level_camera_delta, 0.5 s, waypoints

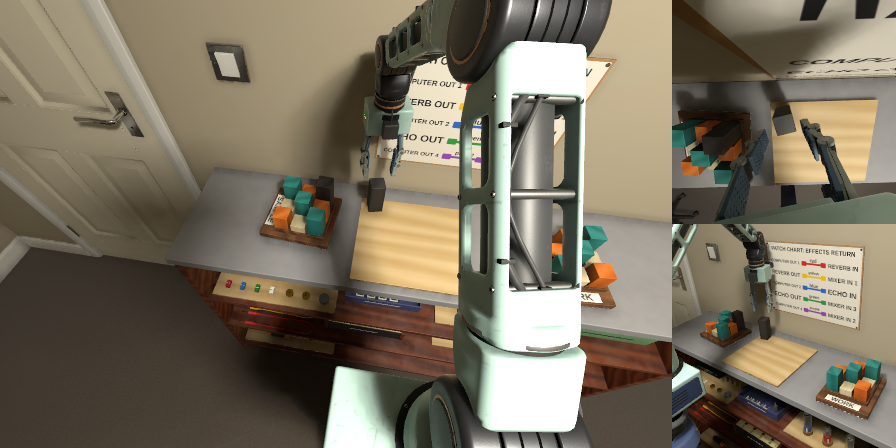R 110 567 590, 0 100 0, 100 0 7, 58. Base. Camera 1569, 0 81 59, 100 0 0

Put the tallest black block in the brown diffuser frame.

R501552499500501500500 B500500500
